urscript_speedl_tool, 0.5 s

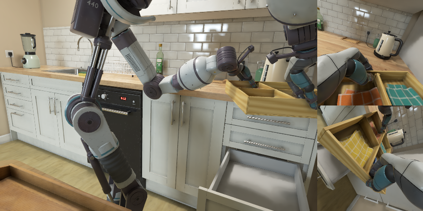R 477 140 615, 48 85 -22, 22 13 97, 0, tips 23 47 153, 32 68 155, 5 68 153. L 468 141 1006, 74 67 5, -4 13 -99, 0, tips 21 -49 153, 30 -70 154, 6 -70 154. Base. Camera 1128, 1 25 97, 100 -3 0

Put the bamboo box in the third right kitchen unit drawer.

speedl(in_tool([-0.014, -0.072, 0.029, 0.06, 0.00, 0.07]), a=5) # right
rq_move(255) # right
set_thumb([0.000, 0.000, 0.000]) # right
set_index([-0.001, -0.002, -0.002]) # right
set_middle([0.000, 0.000, 0.000]) # right
speedl(in_tool([0.030, 0.071, 0.035, -0.05, 0.03, 0.05]), a=5) # left
rq_move(255) # left
set_thumb([0.000, 0.000, 0.000]) # left
set_index([0.000, 0.000, 0.000]) # left
set_middle([0.000, 0.000, 0.000]) # left
set_base([0.000, 0.000, 0.000])
